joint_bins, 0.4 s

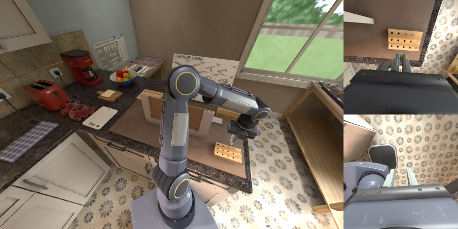R joints -46 -40 -32 127 142 -96 -160, 201 -331 1125, -1 0 -100, 0 -100 0, 32. L joints 17 18 26 102 -30 68 66, 429 233 1083, 0 0 -100, 70 -71 1, 6. Torso joints 577. Base. Head 65 45. Camera 5 74 1594, 30 64 -70, 91 -42 0

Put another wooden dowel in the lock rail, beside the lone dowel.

128 128 128 128 128 128 128 75 144 90 123 108 150 169 83 1 128 128 128 128 128 128
